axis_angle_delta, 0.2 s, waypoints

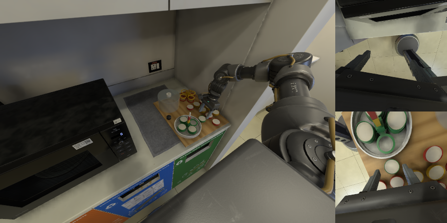R 453 -535 1002, 2 22 -98, 99 -12 0, 62. L 350 329 1313, 0 0 -100, -34 -94 0, 110. Base. Head -32 46. Camera 118 -44 1584, 59 -37 -72, -53 -85 0

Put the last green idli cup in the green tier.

right position: 0.0 0.0 -1.8; rotation: 0.95 -0.28 -0.12 0.9
left position: 0.0 0.1 0.0
base: 0.0 0.0 0.0
